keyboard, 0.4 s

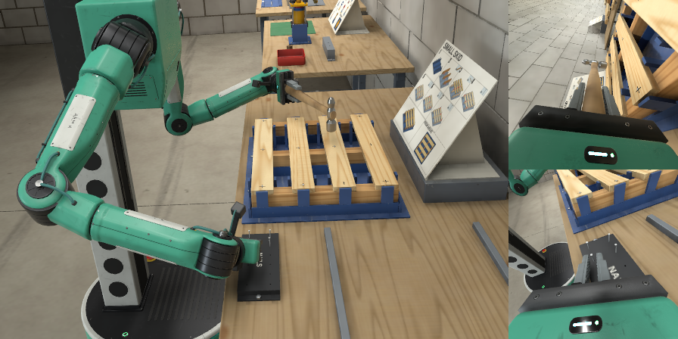R -60 715 1049, 24 46 85, 96 1 -28, 14. L 109 582 1707, 38 -3 -92, 1 100 -3, 32. Base. Camera 749, -3 45 89, 100 6 0

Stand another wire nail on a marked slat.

R> f3 L> x10
